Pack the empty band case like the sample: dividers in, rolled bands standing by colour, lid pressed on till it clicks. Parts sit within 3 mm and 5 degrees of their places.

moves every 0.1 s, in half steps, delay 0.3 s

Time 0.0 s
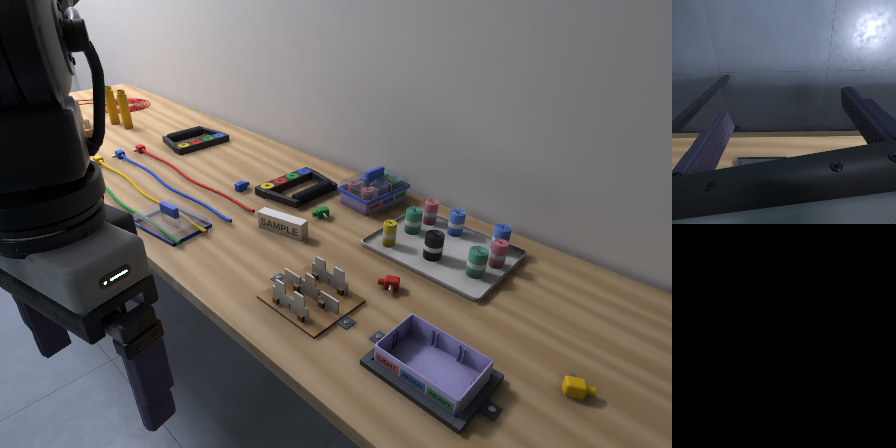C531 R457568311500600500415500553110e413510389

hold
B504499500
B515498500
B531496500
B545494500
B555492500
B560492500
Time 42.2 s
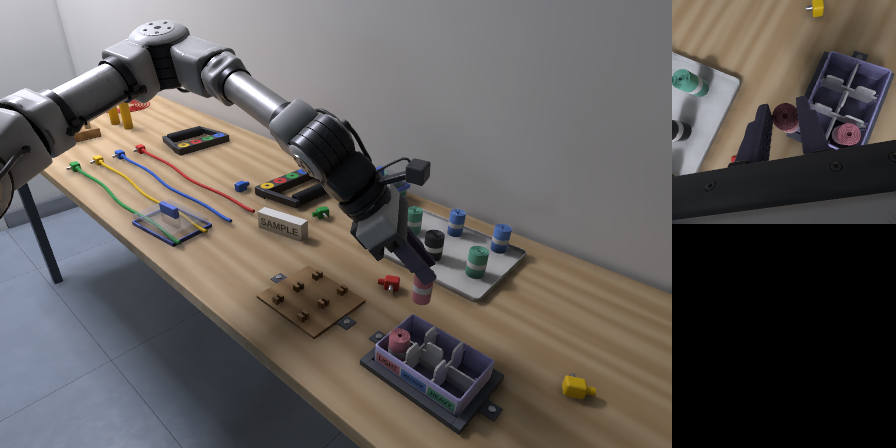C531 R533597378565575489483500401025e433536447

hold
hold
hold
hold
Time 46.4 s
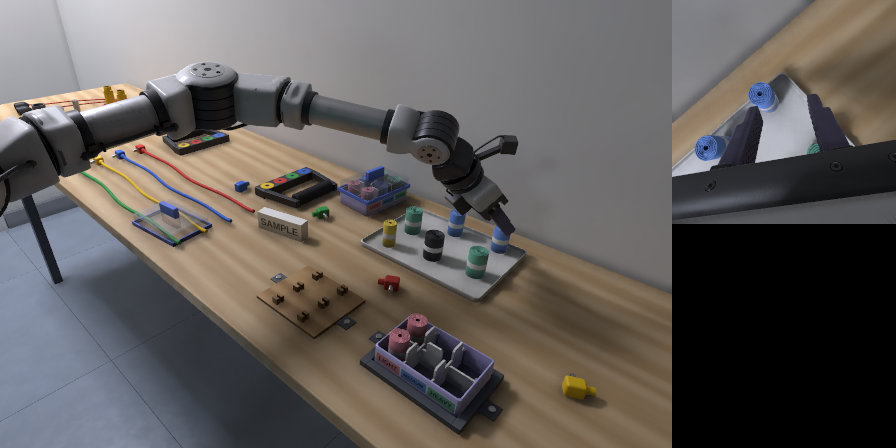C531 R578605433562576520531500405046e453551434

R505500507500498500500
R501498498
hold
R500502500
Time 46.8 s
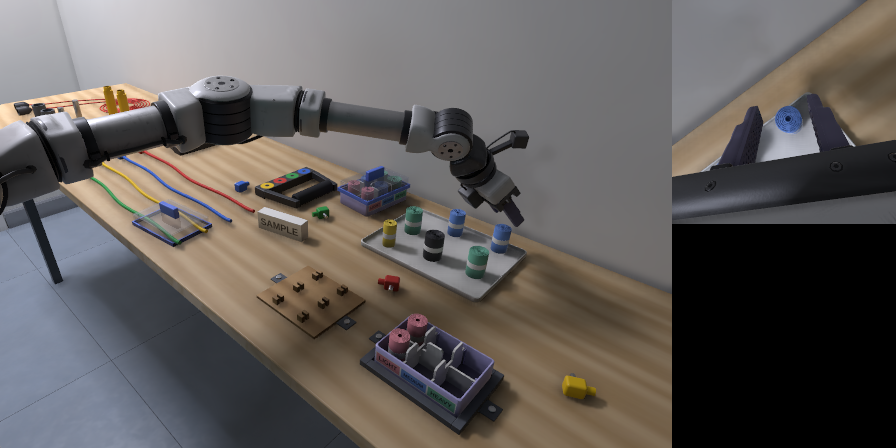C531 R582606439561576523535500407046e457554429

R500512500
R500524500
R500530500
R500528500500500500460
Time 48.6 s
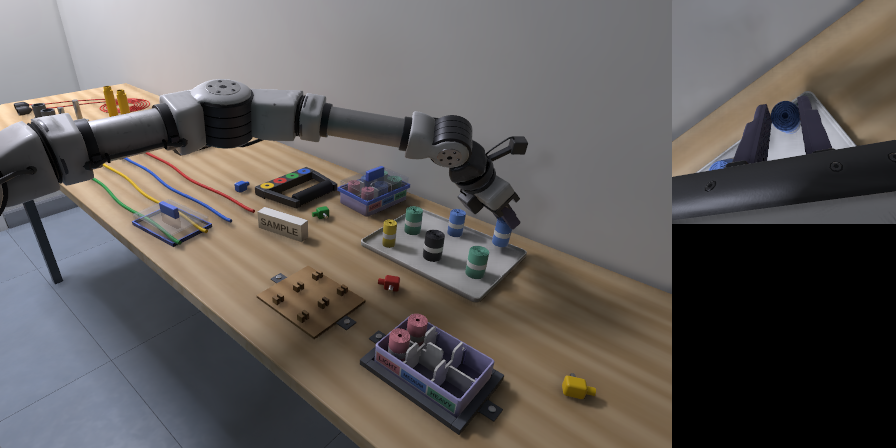C531 R582605439562575523536500407028e456553430

R445486416500510500500e461458533
R440500407499512502500
R439506405499512502500
R439506405499512502500
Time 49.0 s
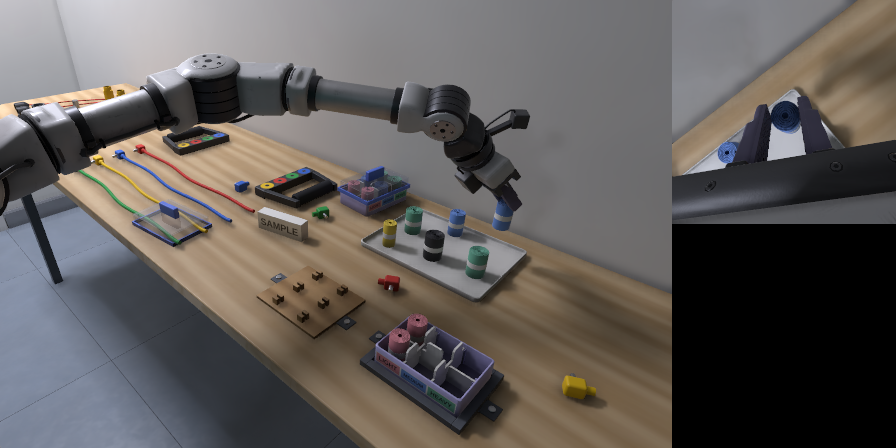C531 R574595425563575520531500405028e450544435

R439506405499512502500
R439506405499512502500
R439506403499512502500
R439506405502512501500
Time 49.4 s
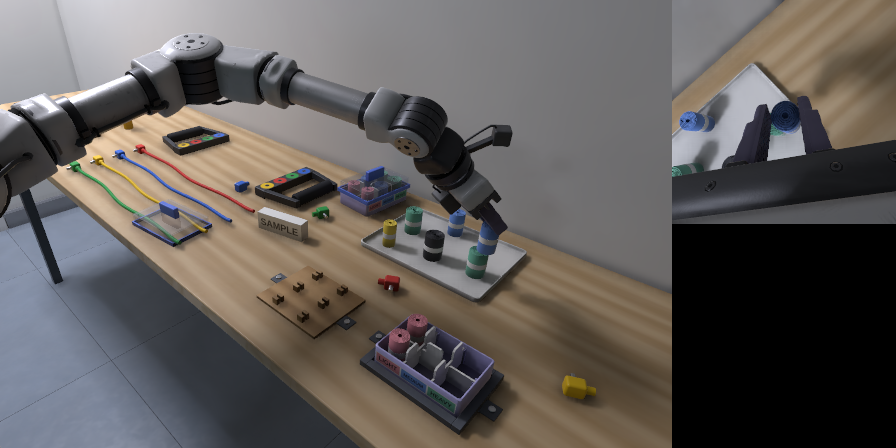C531 R563595408564575515523500403028e445539439

R439506405502512501500e500482494
R440504407499512502500e502482491
R440504407499512502500e508486488
R440504407500512500500e512490486
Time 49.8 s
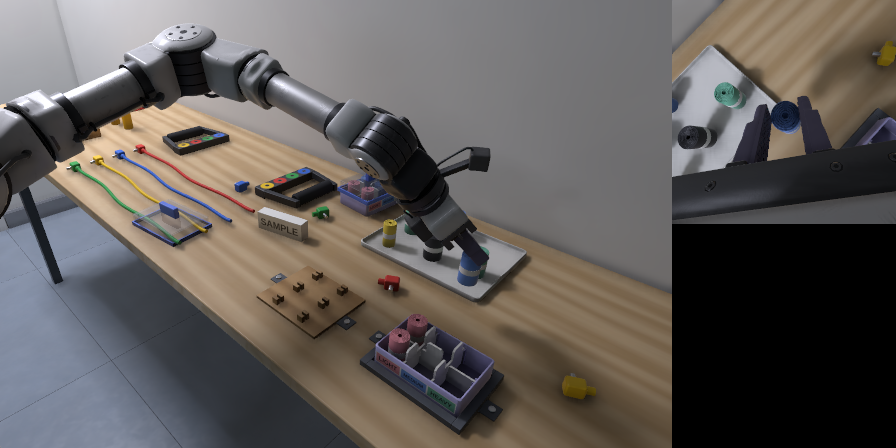C531 R550596388565575510515500401028e444535439

R443504409500510500500e516490482
R448504419500510500500
R460504439499508502500
R474502459499506502500
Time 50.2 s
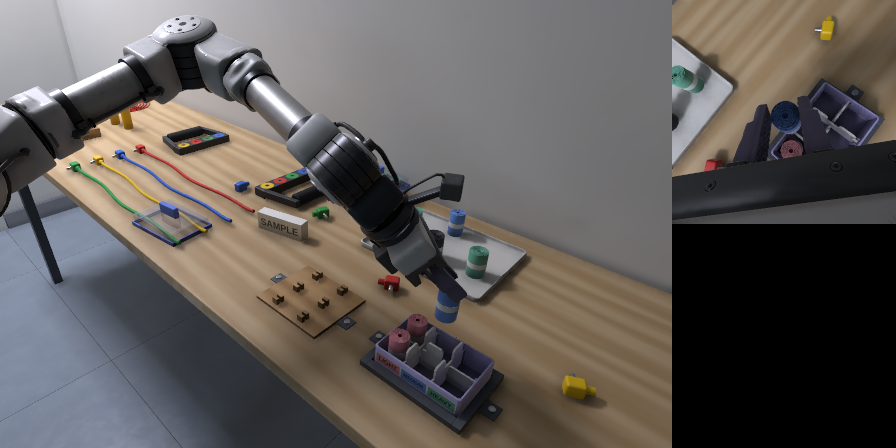C531 R537597366566575504506500400028e446533436

R487502481
R495502493
hold
R500500500
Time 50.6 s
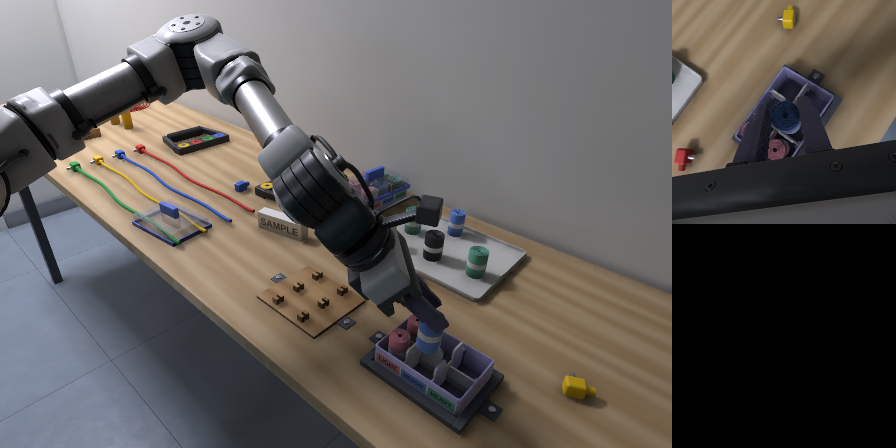C531 R532597359566575502503500400028e448532433

R500502500
R501516498
R501536498
R501552498
R501558498
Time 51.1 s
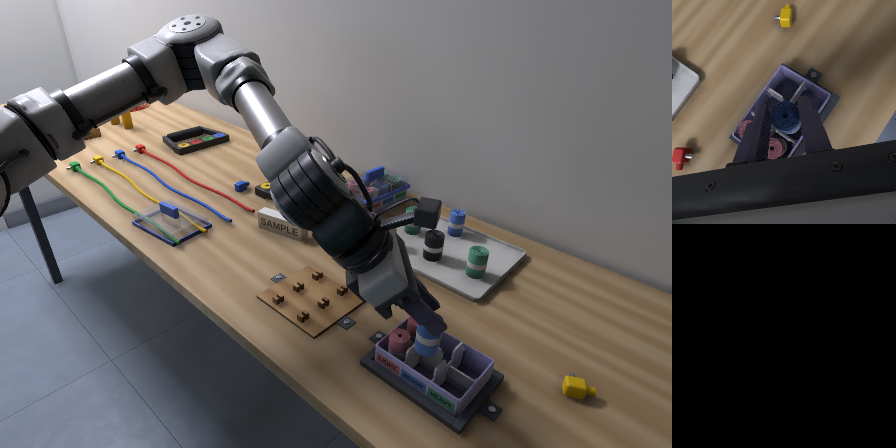C531 R532598359566575501503500400028e448533433

R500552500e511526496
R500536500
R500518500
hold
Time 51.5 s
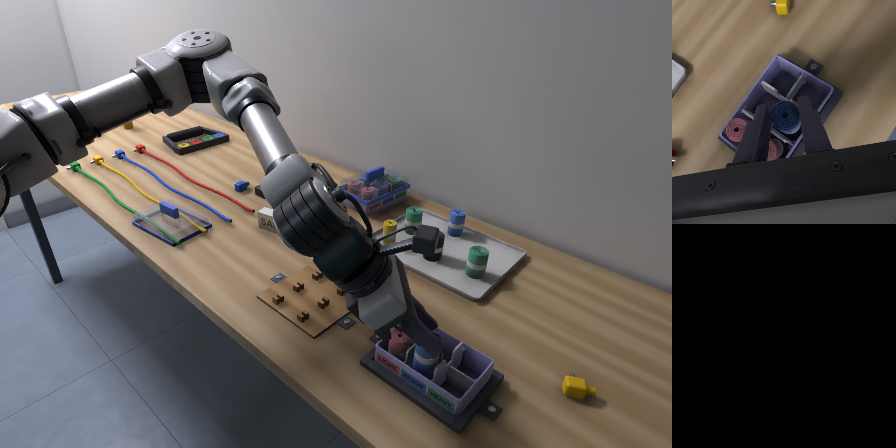C531 R532608359566575501503500400028e451540433

hold
R500502500500500500510
R500502500500500500506
hold
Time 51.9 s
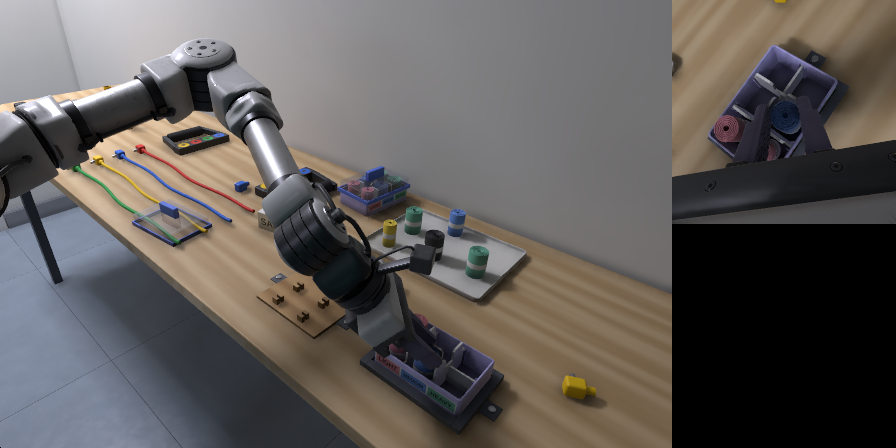C531 R532612359566575502503500400028e451541433

hold
R500500500
hold
hold
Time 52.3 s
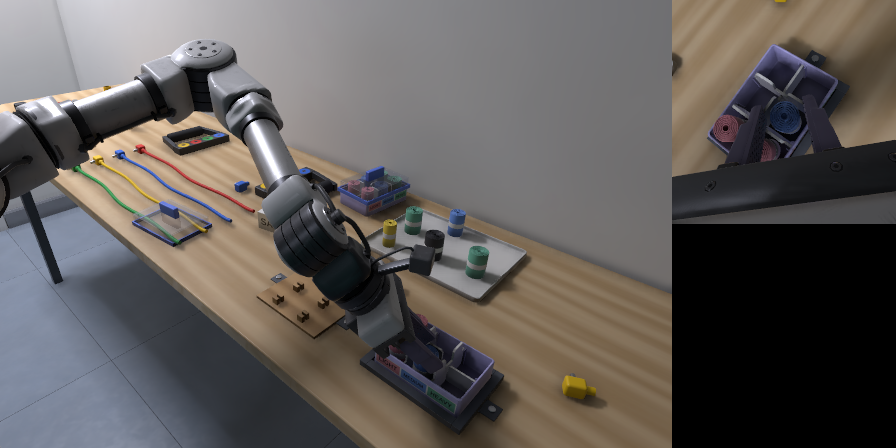C531 R532612359566575502503500400034e451541433

hold
R500482500
R500464503500500500513
R506448521
R516444543500498500500
R525464572e462476528
R534490592500496500500e460490534
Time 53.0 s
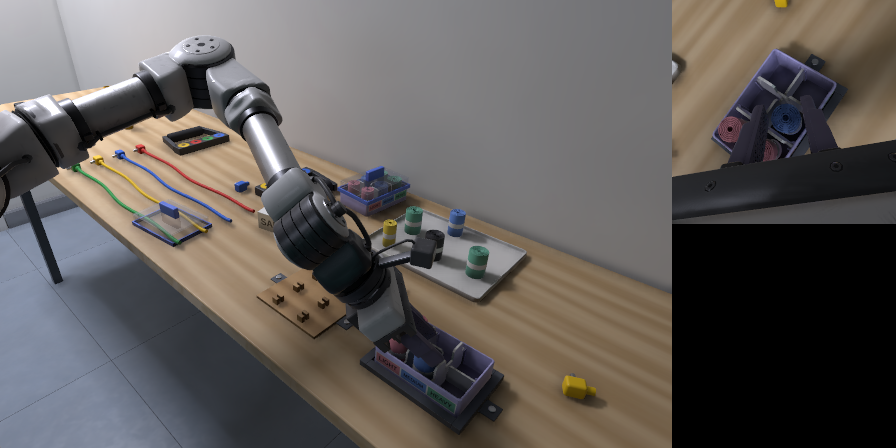C531 R532607359566575501503500400035e449538434

R538504604
R536508605500496500500
R536506605
R538506604500496500500
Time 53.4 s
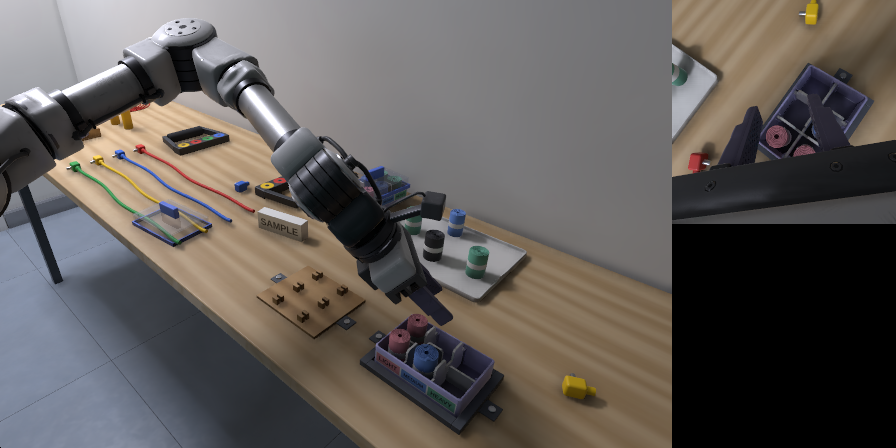C531 R539601378566575503505500400047e441535441

R538504604e476506519
R535504604501496498500e479506516
R536504605501496498500e483510514
R536506602500496500500
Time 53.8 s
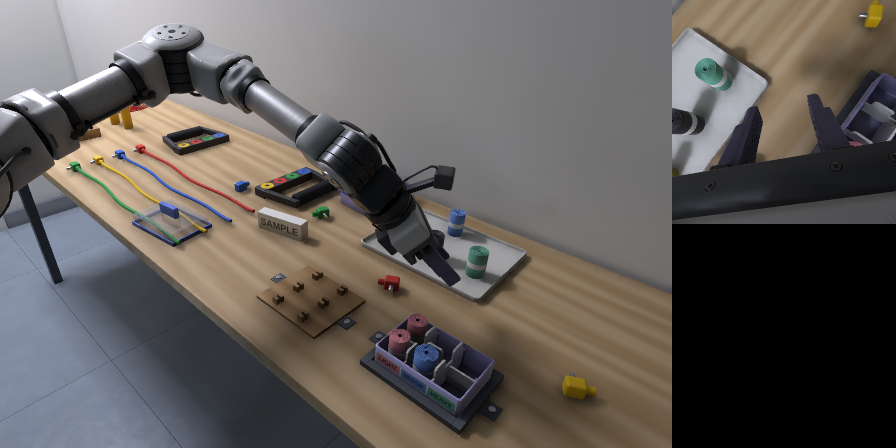C531 R546603399565576504507499400047e435538446

R536504605500496500500
R536504605501496498500
R536504605501496498500
R536506602500496500500
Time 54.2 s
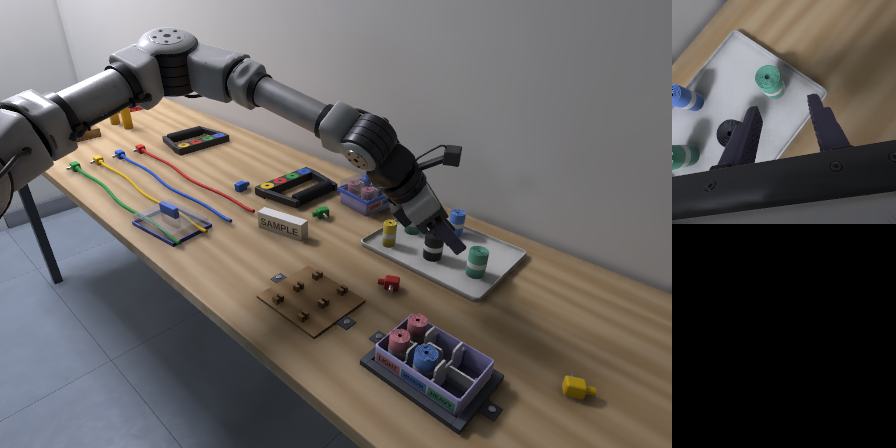C531 R553604418565576506509500400047e433541448

R536504597500496500500
R532504588501496498500
R524502568
R516502546
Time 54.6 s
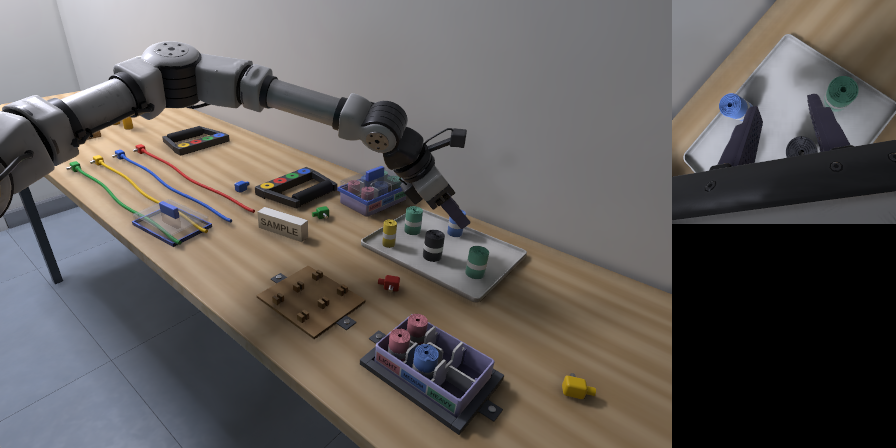C531 R560605440565576508512500401047e434547449

R507500522
hold
hold
R500500500
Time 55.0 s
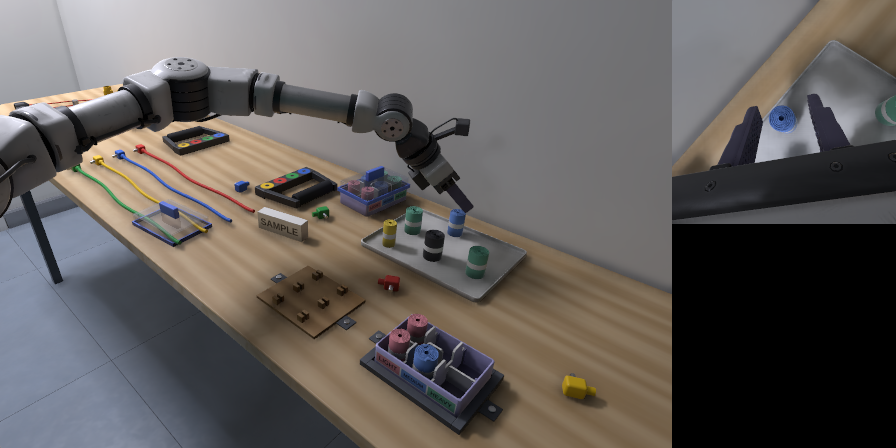C531 R565606453565575509513500401047e437551448

R500502500
R500512500
R500524500
R500530500
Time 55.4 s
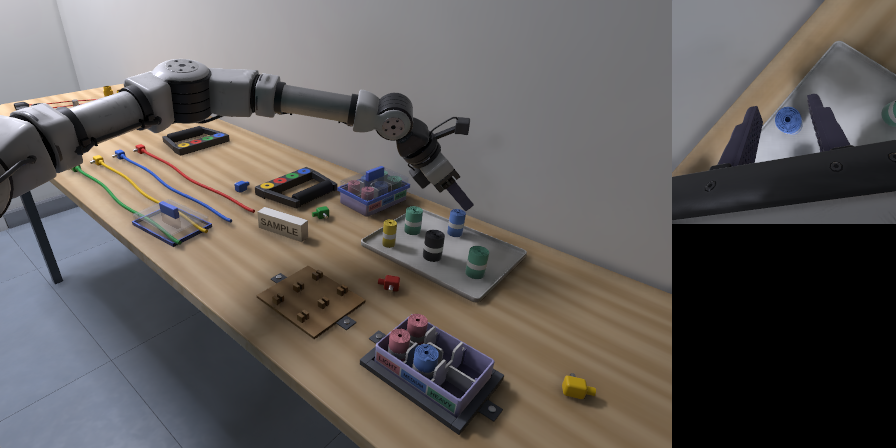C531 R565606453565575509513500401047e437551448

R499528502500498500460
R499518502500498500460
R500508500500500500460
hold
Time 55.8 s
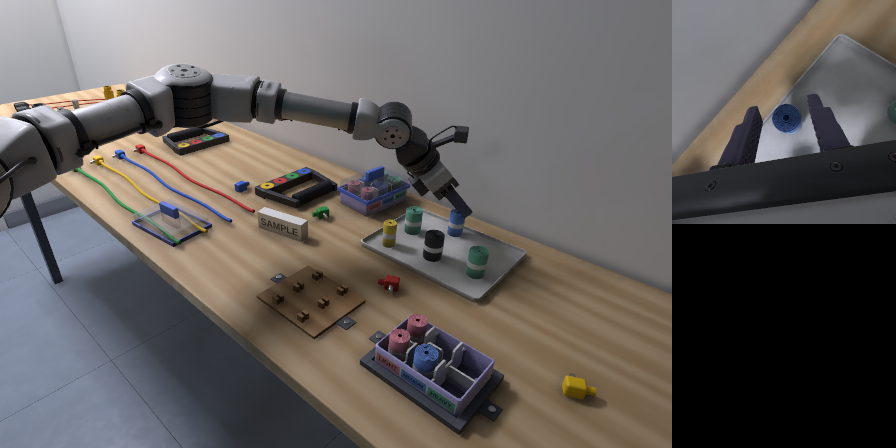C531 R564611453565575509514500401047e437553448

R500500500500500500465
R500500500
hold
hold
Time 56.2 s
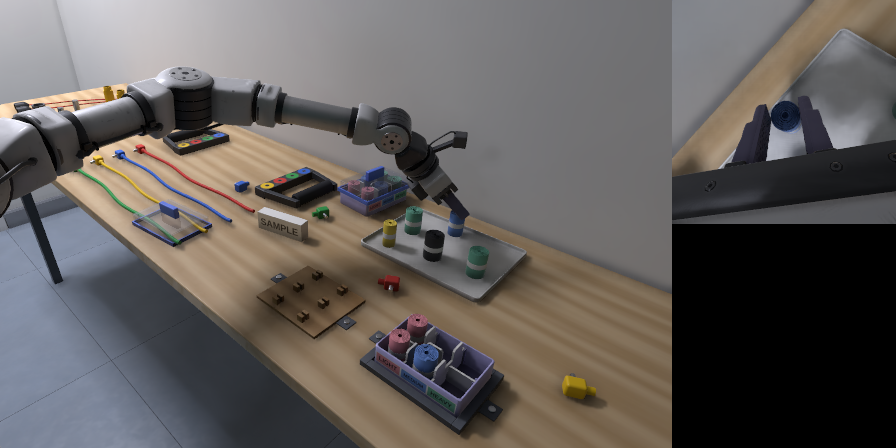C531 R564612453565575509514500401028e437554448

hold
R500484500
R500464500
R500436500
R497422492
R489430464500502500500
R479456432499504502500
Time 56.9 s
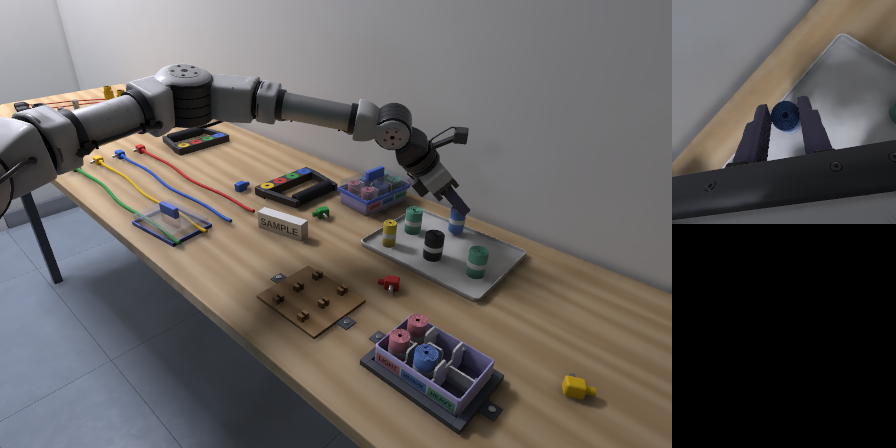C531 R565607453565575509514500401028e436551448

R473482408499506502500
R471498399500506500500e487464500
R471506396500506500500e493468496
R468506396499506502500e498472493
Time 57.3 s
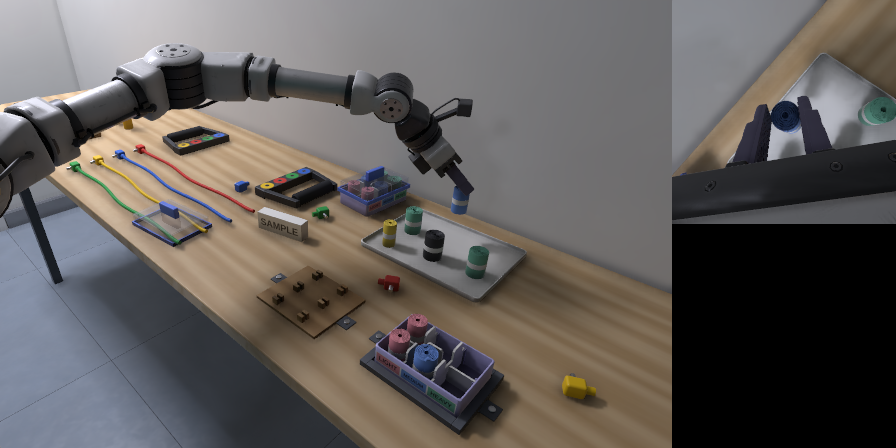C531 R561595441565575508512500401028e434542448

R469506395499506502500
R469506397499506502500
R471506396500506500500
R469504397500506500500
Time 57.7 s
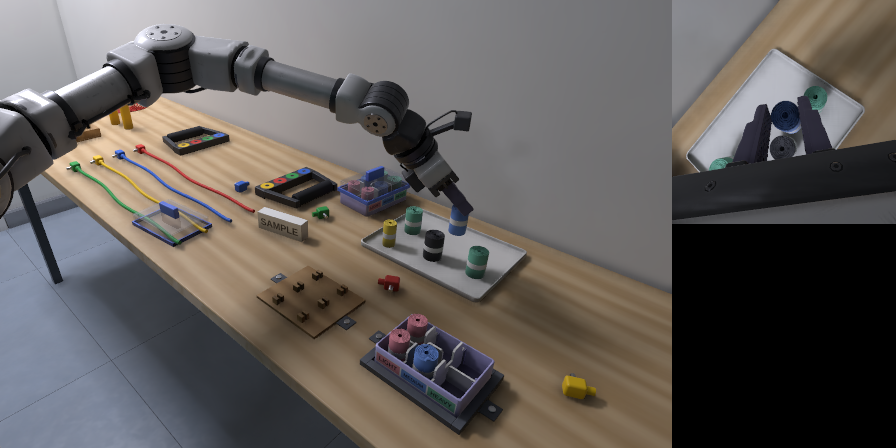C531 R556595423566575506508500400028e433536447

R469504395500506500500
R469504397499506502500
R471506396499506502500e525486477
R469506397500506500500
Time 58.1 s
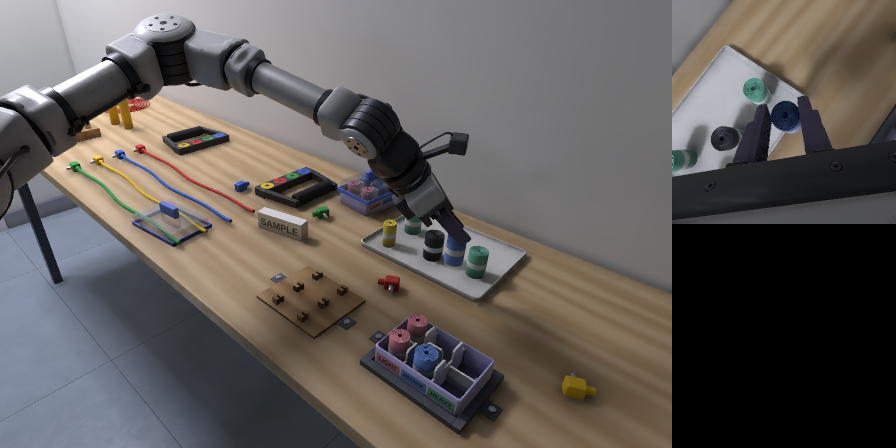C531 R549596401566575503504500400028e436533444

R471504401500506500500
R475504413500506500500
R479504435
R487502457500502500500
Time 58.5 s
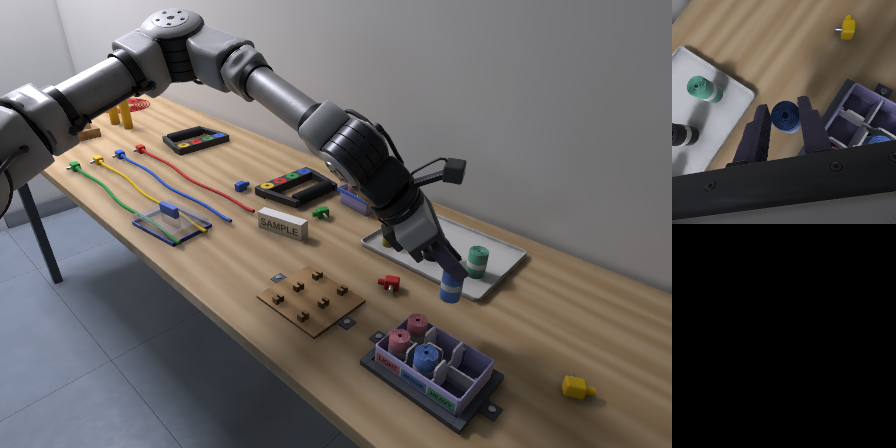C531 R543597379566575500500500400028e442531439

R493500478499502502500
R498500493
hold
hold
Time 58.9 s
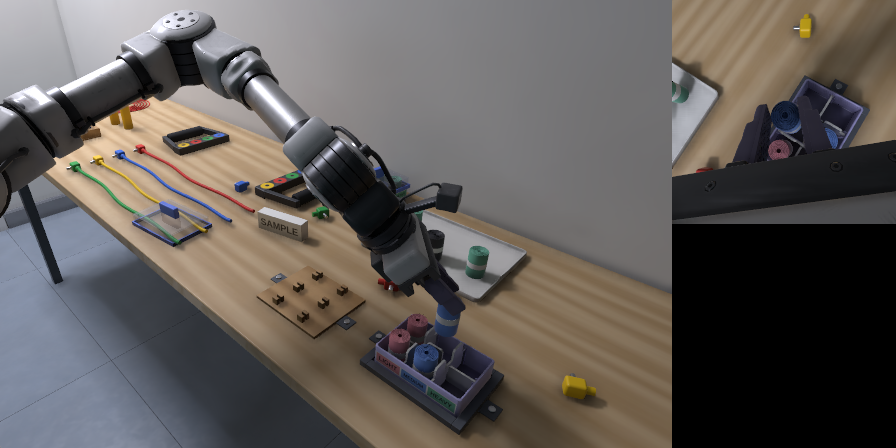C531 R540598367566575499498500400028e446531435

hold
hold
R500516500
R500534500e507516501
R500552500e511524499
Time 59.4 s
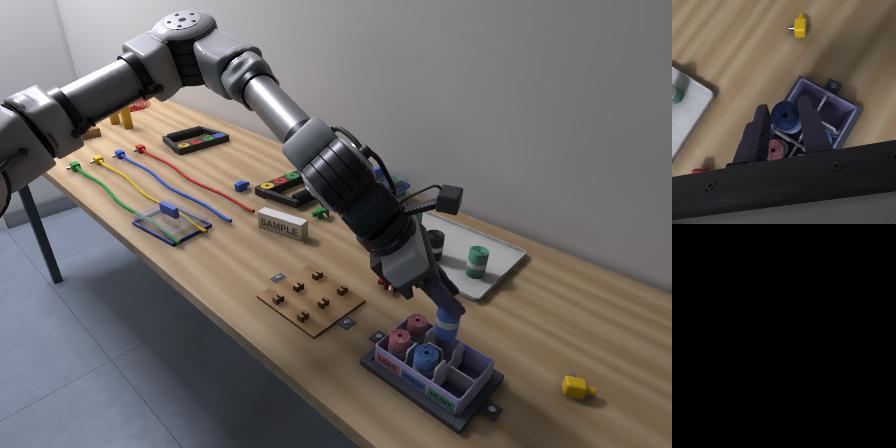C531 R540598367566575498497500400028e445532435

R501556498e514526496
R500548500e510530501
R500532500e507522501
R499516502
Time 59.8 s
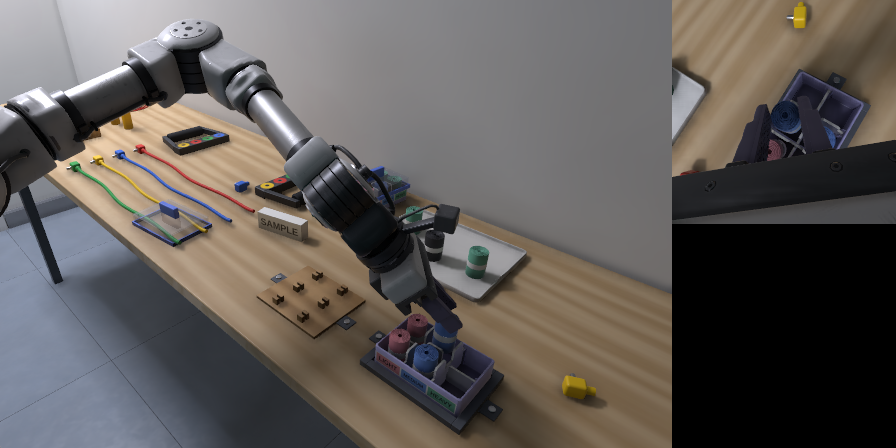C531 R540607367566575498497500400028e448536435

hold
hold
hold
R500500500500500500510
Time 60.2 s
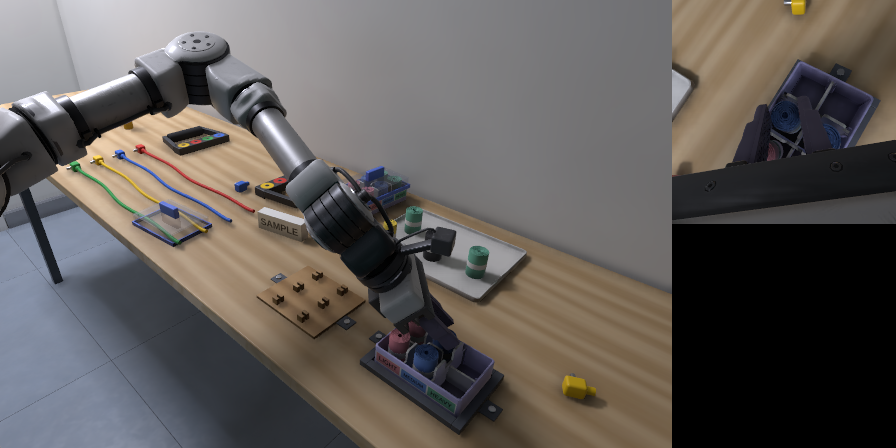C531 R540611367566575498497500400028e448539436

R500500500500500500506
hold
hold
hold
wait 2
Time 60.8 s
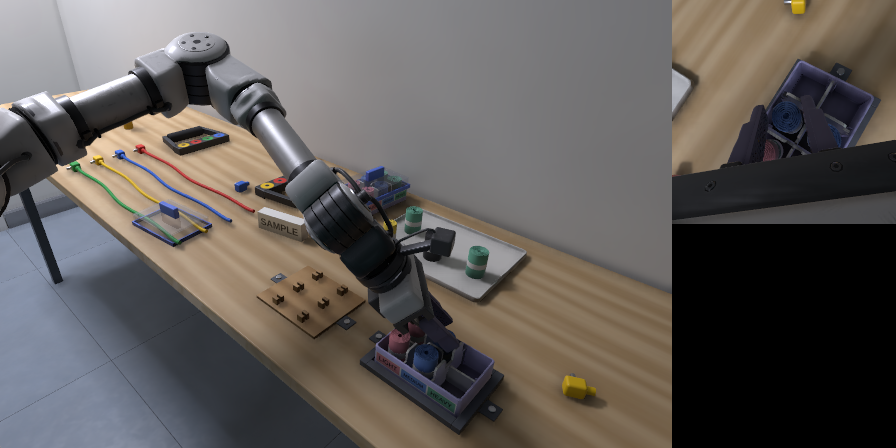C531 R540611367566575498497500400038e448539436

hold
R500480500
R503460503500500500516
R512448523501502498500
R526450549500504500500
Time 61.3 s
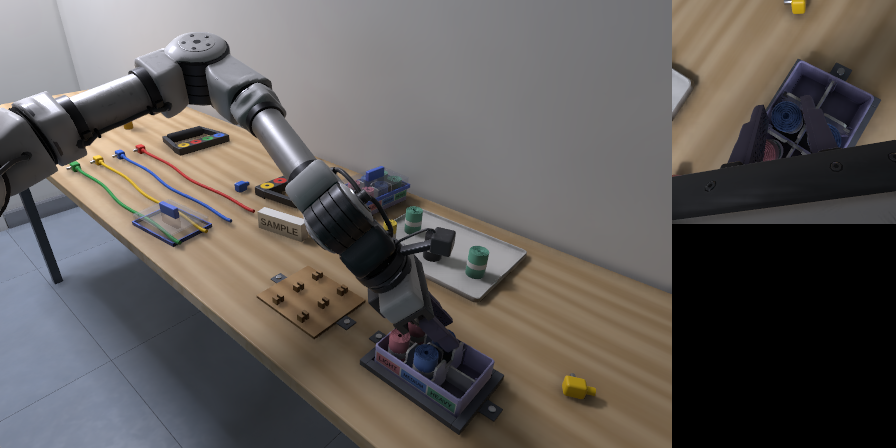C531 R540610367566575498497500400034e448538436

R540472576500506500500
R550494593500508500500e471500525
R552510602500510500500
R553510601500510500500
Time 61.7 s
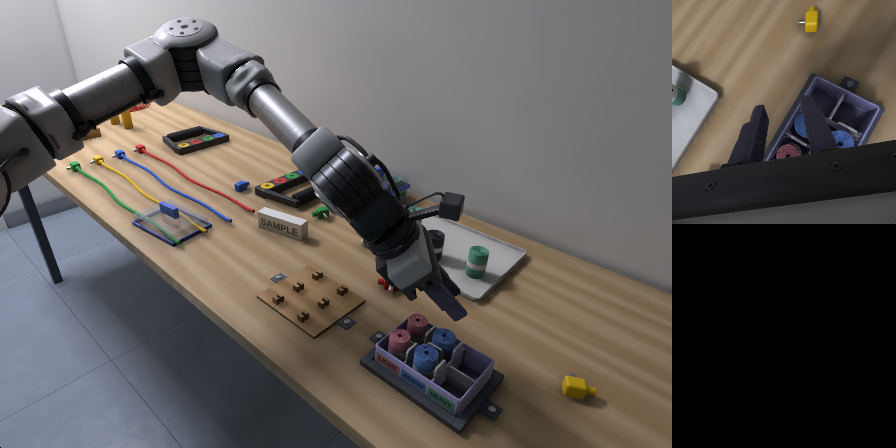C531 R544601376566575496495500400048e443534439

R552510602502510501500
R552510602502510501500
R552510600500508500500
R547510590500508500500
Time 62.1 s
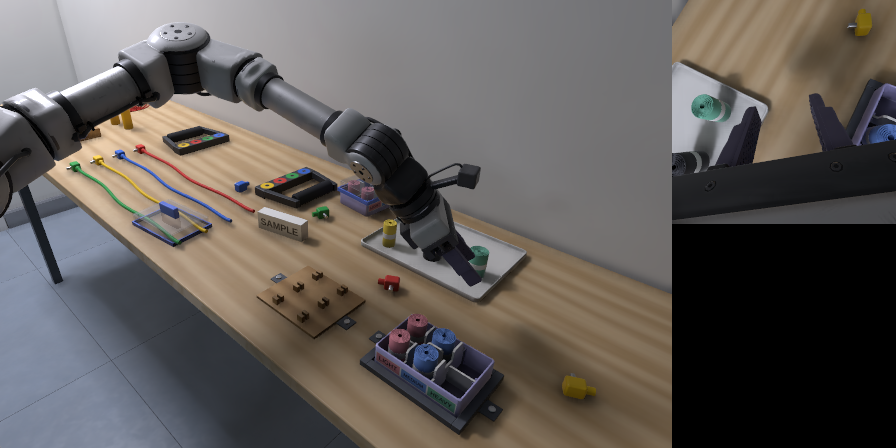C531 R556603400564576491487500401050e440538443

R536508568501506498500
R523504546501504498500
R510502522
R503500508
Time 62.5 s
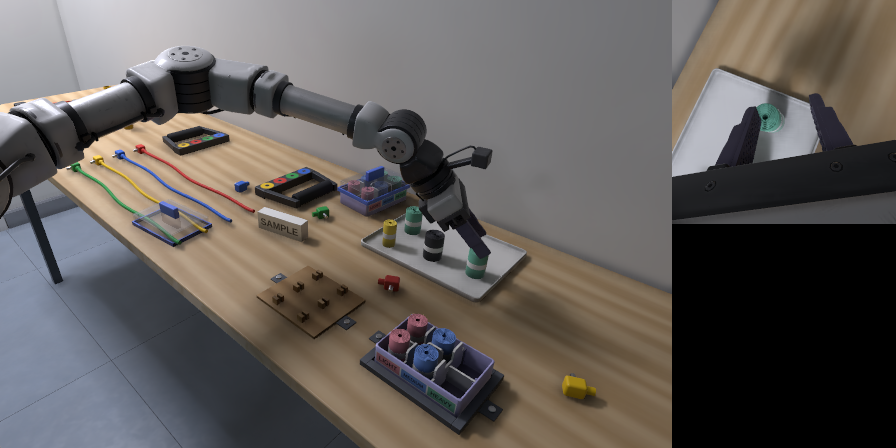C531 R564605415563576488482499402050e441547444

hold
hold
R500514500
R500526500
R500534500
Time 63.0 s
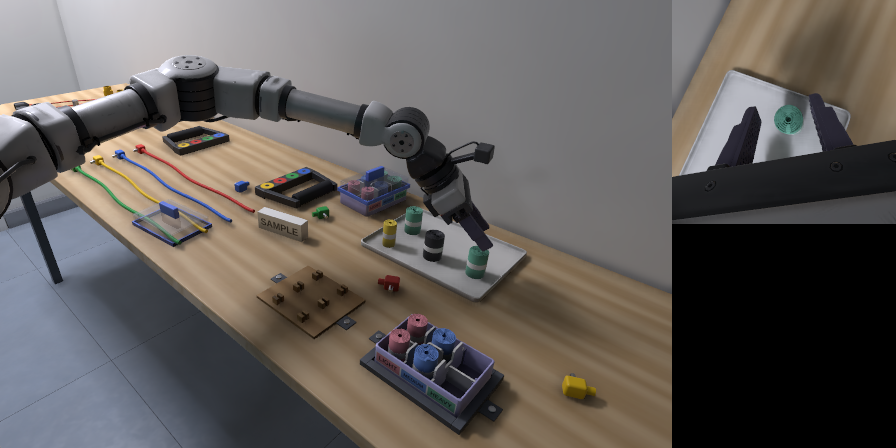C531 R566606418563576488481500402050e441549444

R500530500500502500460
R500520500500502500460
R500508500500500500460
R500502500500500500460
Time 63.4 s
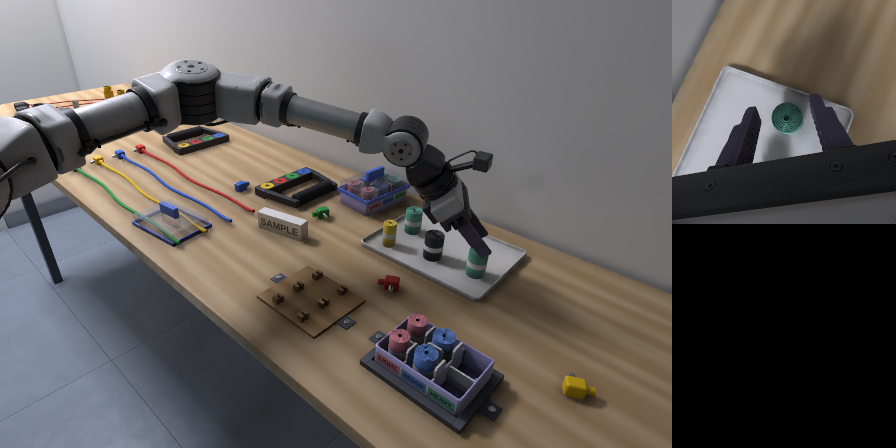C531 R566612418563576487481500402050e441552444

R500500500500500500467
hold
hold
hold
